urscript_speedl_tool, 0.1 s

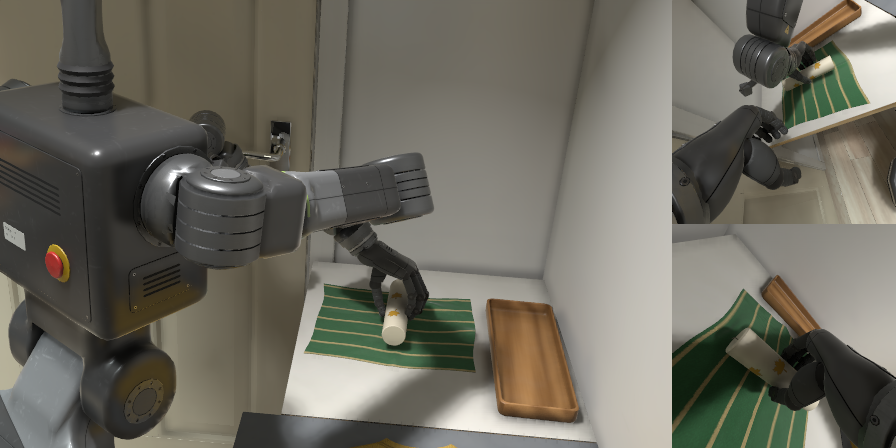R 157 780 1285, 11 97 -21, 98 -14 -12, 37, tips 16 19 125, 21 71 126, 4 72 125, -12 70 122, -28 68 109. L -97 675 1352, 0 100 0, -99 0 -17, 55, tips 15 -12 124, 21 -82 126, 4 -82 125, -12 -83 122, -28 -85 109. Base. Camera 818, 2 43 90, 100 -5 0

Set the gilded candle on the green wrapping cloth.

speedl(in_tool([0.006, 0.004, 0.041, -0.01, 0.00, -0.09]), a=5) # right
rq_move(196) # right
set_thumb([0.000, 0.000, 0.000]) # right
set_index([0.000, 0.000, 0.000]) # right
set_middle([0.000, 0.000, 0.000]) # right
set_ring([0.000, 0.000, 0.000]) # right
set_little([0.000, 0.000, 0.000]) # right
speedl(in_tool([0.000, 0.000, 0.000, 0.00, 0.00, 0.00]), a=5) # left
rq_move(107) # left
set_thumb([0.000, 0.000, 0.000]) # left
set_index([0.000, 0.000, 0.000]) # left
set_middle([0.000, 0.000, 0.000]) # left
set_ring([0.000, 0.000, 0.000]) # left
set_little([0.000, 0.000, 0.000]) # left
set_base([0.000, 0.000, 0.00])
